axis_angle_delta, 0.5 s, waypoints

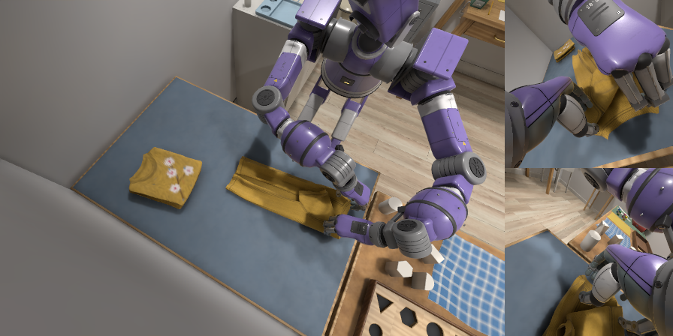R 486 177 51, 0 0 -100, -14 99 0, 35, tips 15 22 124, 21 72 125, 4 72 125, -12 72 122. L 595 191 43, 0 0 -100, -14 99 0, 36, tips 15 -21 125, 21 -72 126, 4 -72 125, -13 -73 121. Base. Camera 844 -18 785, -37 -17 -92, -49 87 3

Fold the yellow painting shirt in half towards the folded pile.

right position: 0.0 0.0 -3.1; rotation: 0.50 -0.80 -0.33 0.1; gripper: 3.5; thumb: 0.0 0.0 0.0; index: 0.0 0.0 0.0; middle: 0.0 0.0 0.0; ring: 0.0 0.0 0.0
left position: 0.0 0.0 -2.4; gripper: 3.6; thumb: 0.0 0.0 0.0; index: 0.0 0.0 0.0; middle: 0.0 0.0 0.0; ring: 0.0 0.0 0.0
base: 0.0 0.0 0.0
